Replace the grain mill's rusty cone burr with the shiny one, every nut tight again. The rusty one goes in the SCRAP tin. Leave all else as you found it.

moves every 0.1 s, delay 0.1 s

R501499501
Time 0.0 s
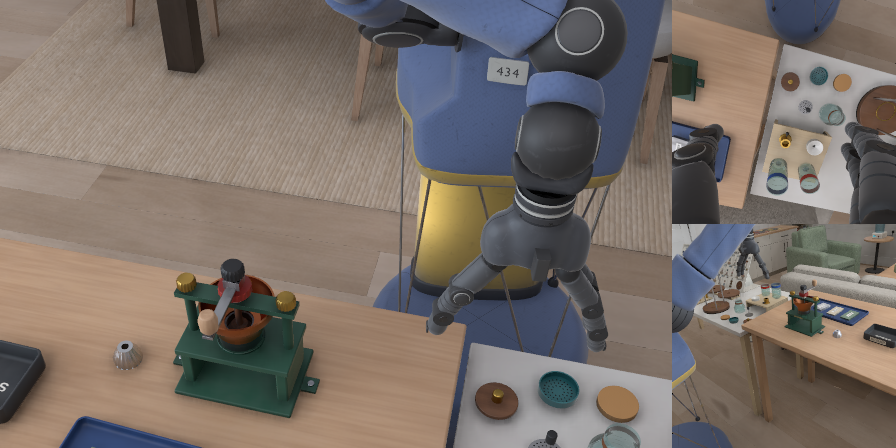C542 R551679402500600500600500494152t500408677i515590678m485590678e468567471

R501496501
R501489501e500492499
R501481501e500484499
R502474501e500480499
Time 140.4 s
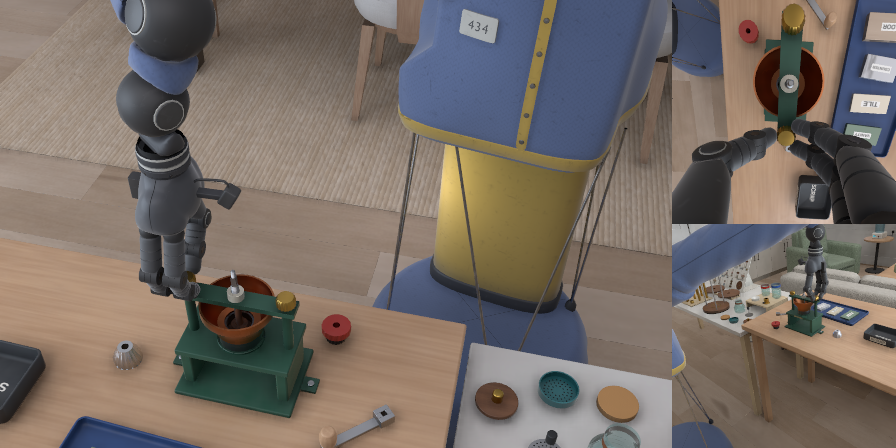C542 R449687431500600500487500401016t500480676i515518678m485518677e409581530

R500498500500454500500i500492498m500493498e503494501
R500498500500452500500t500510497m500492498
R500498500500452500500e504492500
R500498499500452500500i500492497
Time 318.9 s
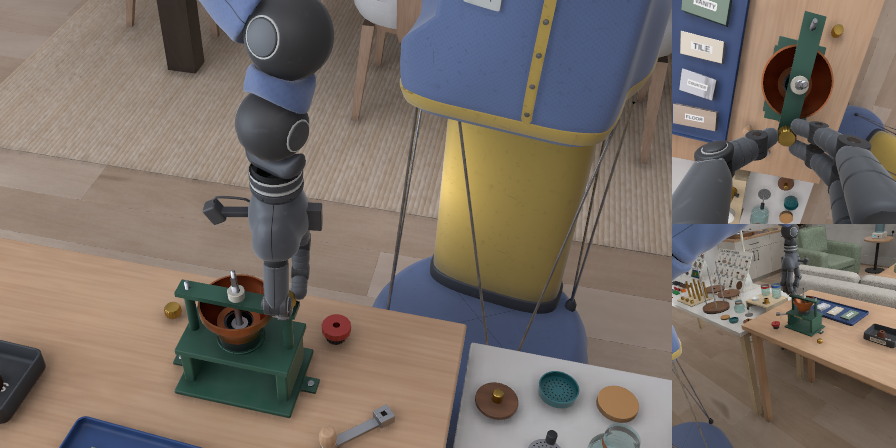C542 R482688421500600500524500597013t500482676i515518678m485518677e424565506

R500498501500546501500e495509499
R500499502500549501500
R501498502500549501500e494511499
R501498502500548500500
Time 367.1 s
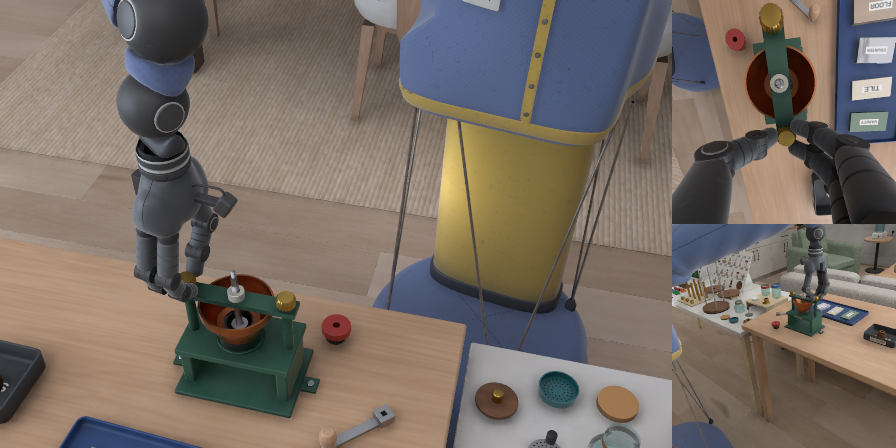C542 R450688431500600500455500411013t500482676i515517678m485517677e405578526

hold
hold
R502498500t500506498i500496498m500496499e501496501
Rt500501500i500499500m500499500e503491501
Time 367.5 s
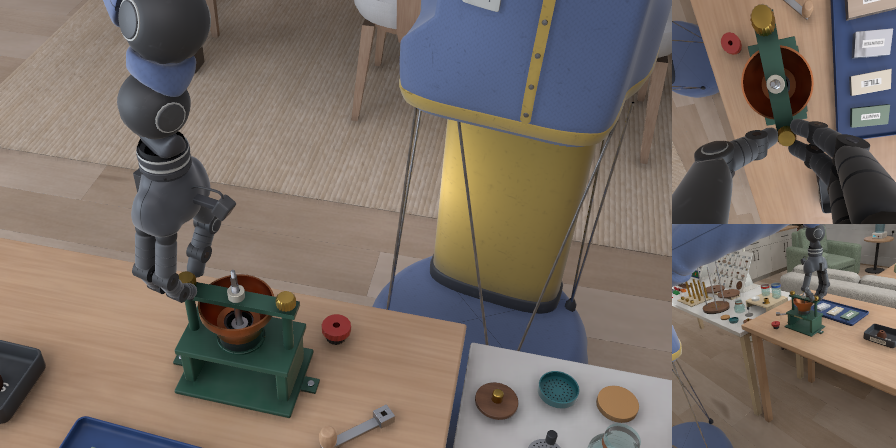C542 R450688431500600501452500412013t500482676i515517678m485517677e405578526

R502497500t500499500i500501500m500501500e503491501
R502496500500497500500t500497500i500502500m500503500e503492501
R501496500500488500500t500496500i500504500m500504500e502494501
R501497500500477500500e502495501
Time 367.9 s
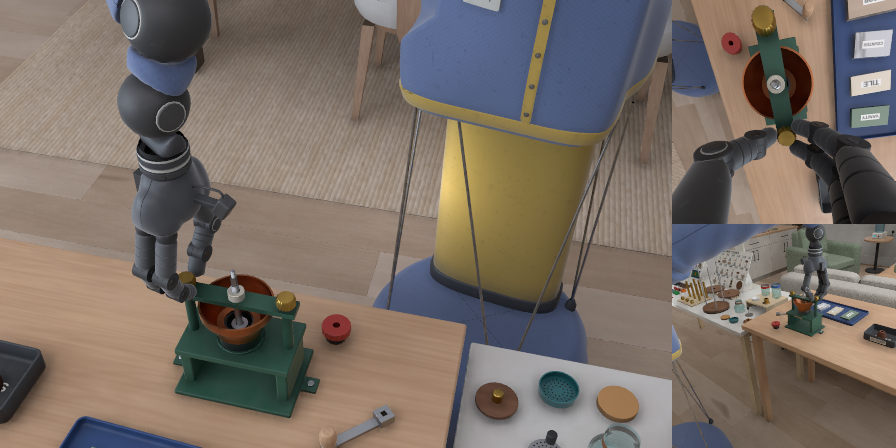C542 R450687431500600500456500410018t500479677i515519678m485520678e408572527

R500498501500465500500
R500499501500457500500i500502500m500501500e502494501
R500499501499455500500t500499500m500501500
R500499500499456500500m500501500
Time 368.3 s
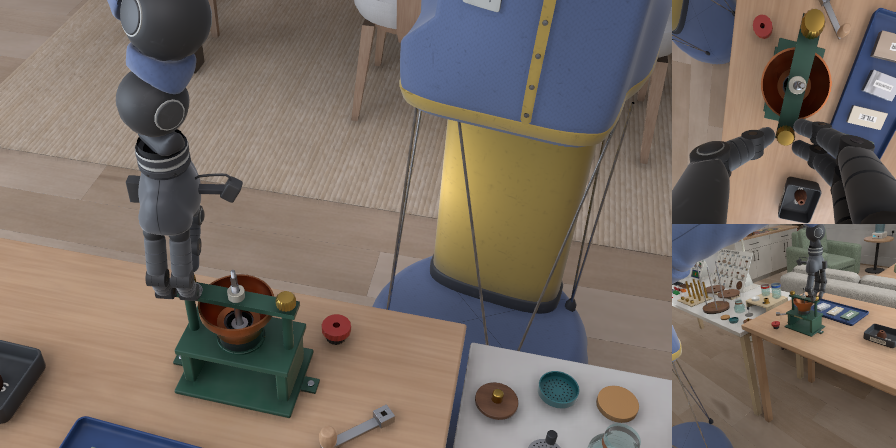C542 R449687431500600500500500400023t500477677i515522678m485522678e409570527

R499498500500456500500t500499500m500501500
R500498500500455500500m500501500
R501498499500453500500
R501498499500452500500e505493497
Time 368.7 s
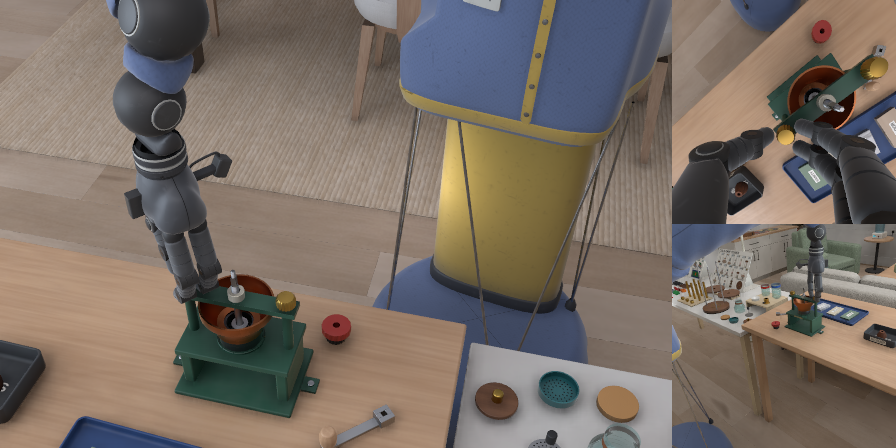C542 R449687431500600500569500428025t500476677i515523678m485523678e410567527

R500498499500451500500
R501499500500451500500e506491498
R501499500499451500500
R502498499499450500500e507490498
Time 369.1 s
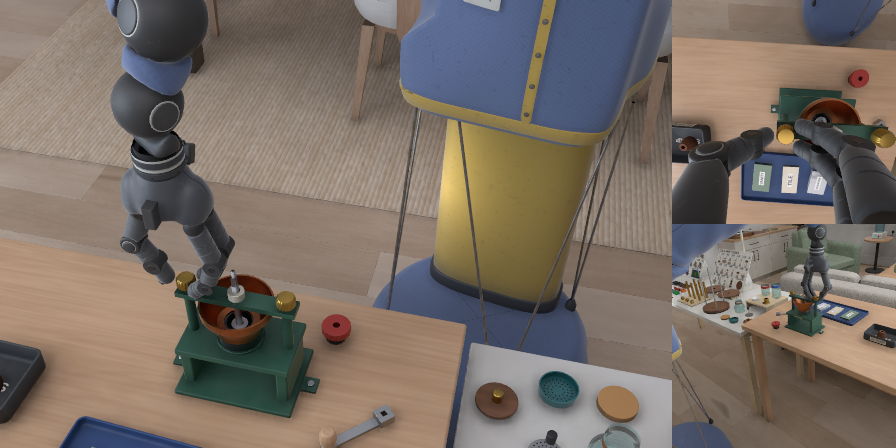C542 R449687430500600500599500484025t500476677i515523678m485523678e412564526

R502499499500450501500
R502498499500451501500e509489496
R502498500500451500500
R502498500500451500500e508490497
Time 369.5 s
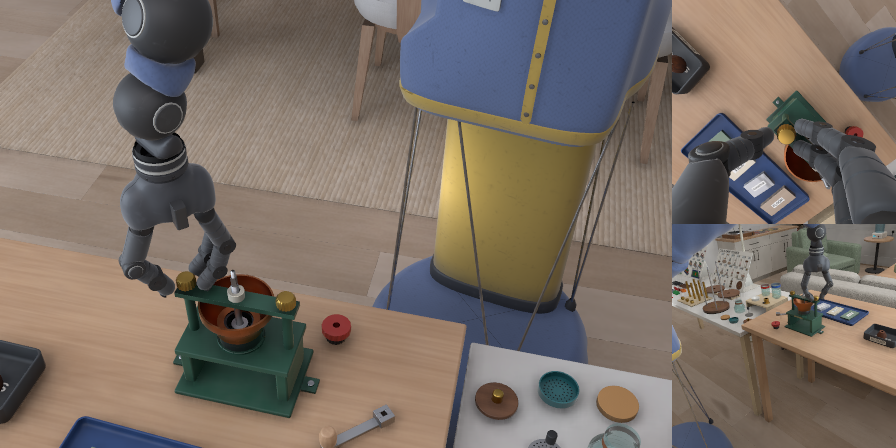C542 R449687430500600500578500563025t500476677i515523678m485523678e417557525

R502498500500451500500
R503498500500451500500e509489497
R503499500500451500500
R503498500499450500500e510488497
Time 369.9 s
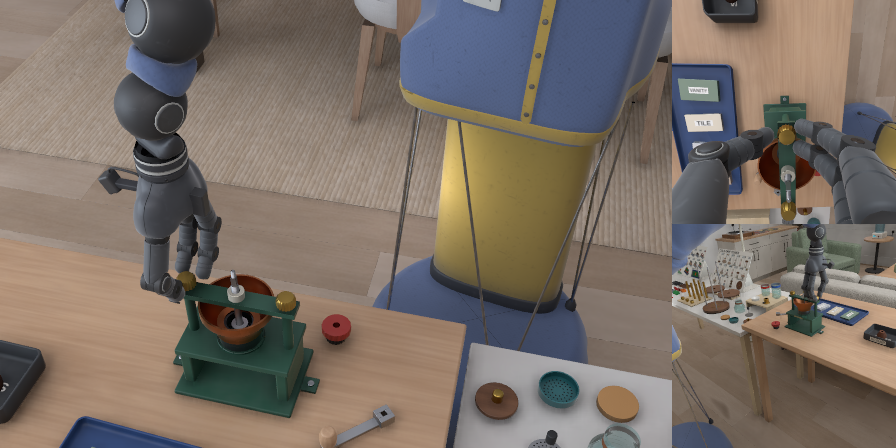C542 R449687429500600500524500597025t500476677i515523678m485523678e420553524

R503498501500450499500
R502498502500451500500e511489497
R502499501500451500500
R503498501500451500500e512488497
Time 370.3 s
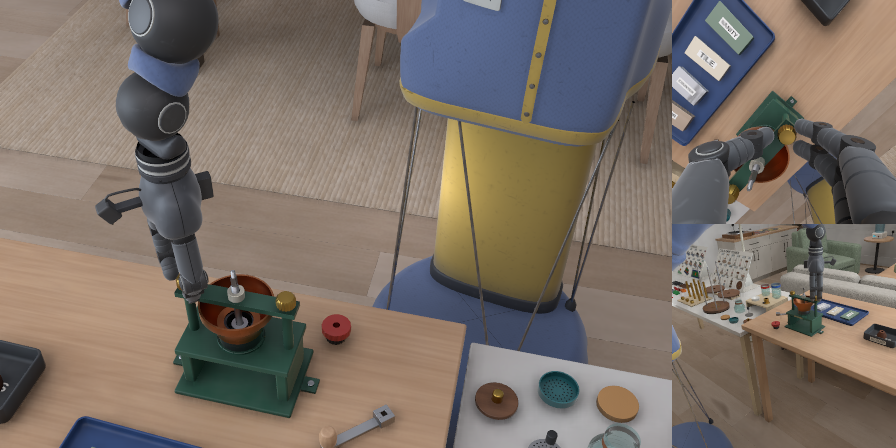C542 R450687429500600500444500583025t500476677i515523678m485523678e427546523

R502498502500452500500
R502498503500452500500e502497500
R501499502500453499500e497503500
R500500502500455499500t500504500i500495500m500496500e495505500
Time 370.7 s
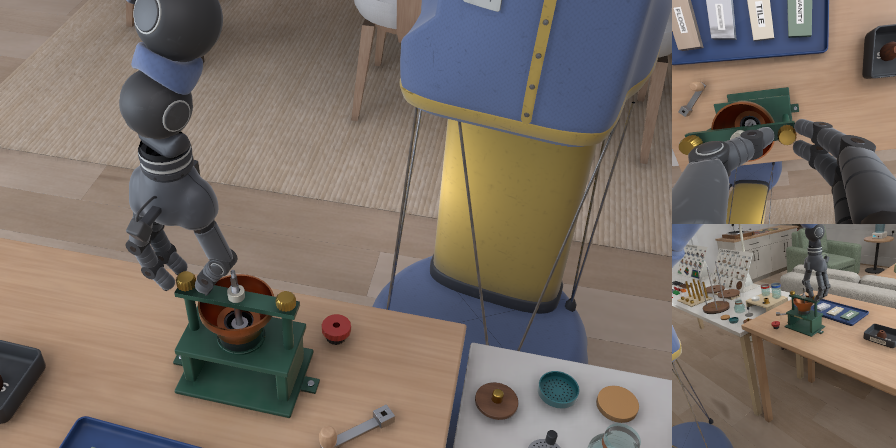C542 R450687430499600500405499533025t500476677i515523678m485523678e429542523

R501500501500462500500t500505500m500495500e490511501
R502499501500471500500t500505500i500495500m500495500e484518502
R502499501500484500500t500501500i500499500m500499500e485517502
R502499501500496500500t500503499i500497499m500498499e487515501
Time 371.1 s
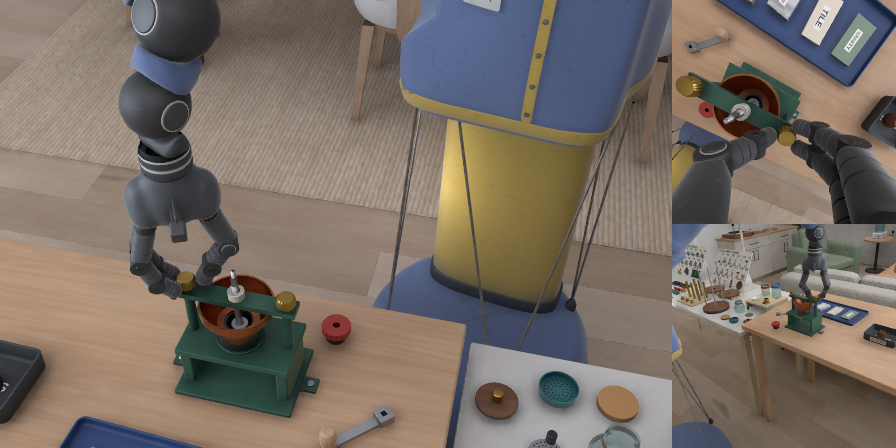C542 R450687430500600500404500474017t500480677i515519678m485519678e424547524

R502500500500510500500t500507497i500494498m500495498e486518500
R501499499500522500500t500511496i500491497m500492497
R501499499500535501500t500509496i500492497
R502498499500545501500t500510496i500492497m500491497
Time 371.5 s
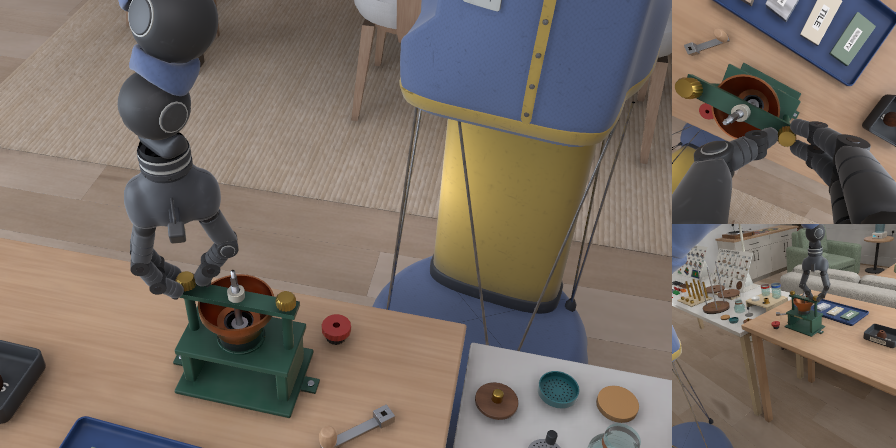C542 R450688430500600500400500494014t500481676i515517678m485519678e420553525

R502498499500549500500t500510496
R501498499500550500500e490515500
R501498499500550500500
R501498500500549501500
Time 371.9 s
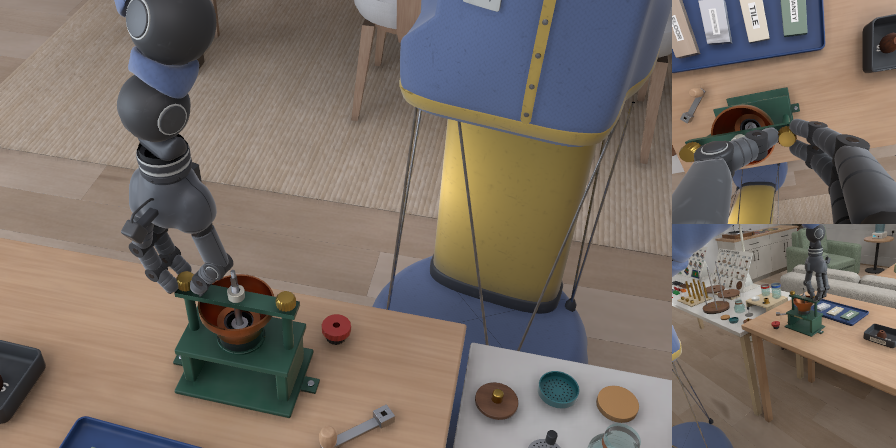C542 R450688430500600500422500563013t500482676i515517678m485519678e415559525

R501498500500550500500e493513499
R501498500500550500500
R501497500500550500500
R501498500500550500500e493513499
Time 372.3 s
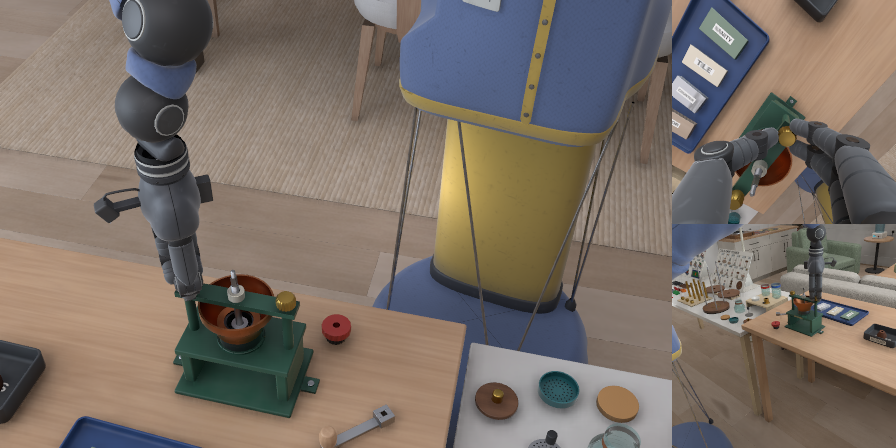C542 R449688429500600500476500597013t500482676i515517678m485518678e413563525

R501498500500550500500
R501497500500550501500
R501498501500550500500e495512499
R501498501500549500500
